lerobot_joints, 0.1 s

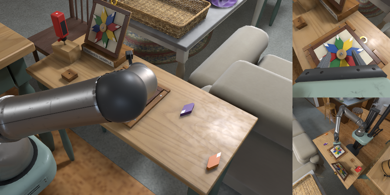R joints 66 63 61 119 -44 19 -45, 528 -15 57, 32 53 -78, 86 -52 0, 68. Torso joints 525. Base. Camera -35 -566 809, 54 44 -72, 63 -78 0
{"j1.pos": 65.8, "j2.pos": 63.4, "j3.pos": 61.1, "j4.pos": 119.2, "j5.pos": -44.1, "j6.pos": 19.0, "j7.pos": -44.7, "grip.pos": 62, "t1.pos": 525.3, "forward.pos": 0.0, "left.pos": 0.0, "turn_left.pos": 0.0}

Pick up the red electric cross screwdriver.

{"j1.pos": 66.4, "j2.pos": 59.4, "j3.pos": 64.3, "j4.pos": 120.3, "j5.pos": -41.5, "j6.pos": 20.8, "j7.pos": -42.5, "grip.pos": 62, "t1.pos": 525.4, "forward.pos": 0.0, "left.pos": 0.0, "turn_left.pos": 0.0}
